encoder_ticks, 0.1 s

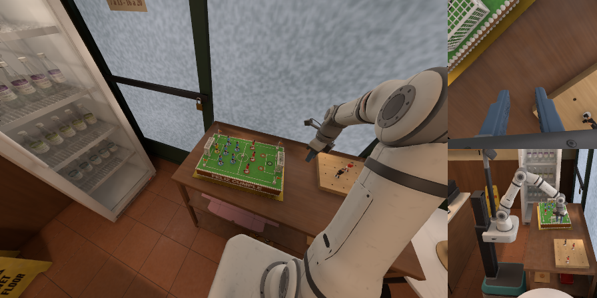R joints 2 22 106 1 52 -61, 562 -19 154, 1 1 -100, 85 -53 0, 29. Torso joints 527. Base. Camera -2 181 679, 64 26 -72, 38 -92 0
2076,2299,3250,2060,2640,1349,29,527,0,0,2048

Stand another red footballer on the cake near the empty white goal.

2152,2326,3216,2049,2647,1587,29,527,0,0,2048
